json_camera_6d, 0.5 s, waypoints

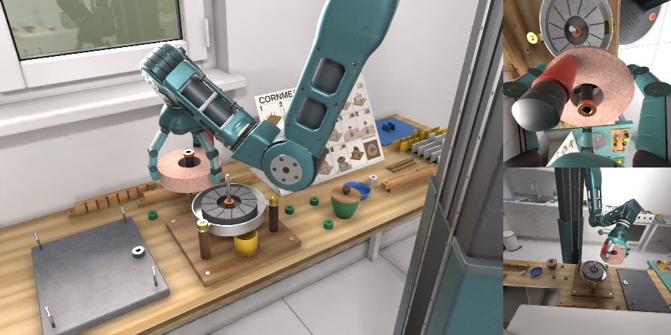R -131 -3 837, 2 87 50, -13 50 -86, 128, tips 0 -73 153, 62 36 154, -62 36 153. Base. Camera 633, -2 -87 -50
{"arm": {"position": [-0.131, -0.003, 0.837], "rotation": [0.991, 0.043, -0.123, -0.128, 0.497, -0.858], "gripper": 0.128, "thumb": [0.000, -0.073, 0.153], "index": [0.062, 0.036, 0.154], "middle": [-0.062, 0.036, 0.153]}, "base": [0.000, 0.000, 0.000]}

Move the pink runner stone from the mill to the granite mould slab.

{"arm": {"position": [-0.258, 0.132, 0.797], "rotation": [0.962, -0.152, 0.226, 0.271, 0.475, -0.837], "gripper": 0.112, "thumb": [0.000, -0.036, 0.153], "index": [0.015, 0.009, 0.148], "middle": [-0.014, 0.009, 0.147]}, "base": [0.000, 0.000, 0.000]}
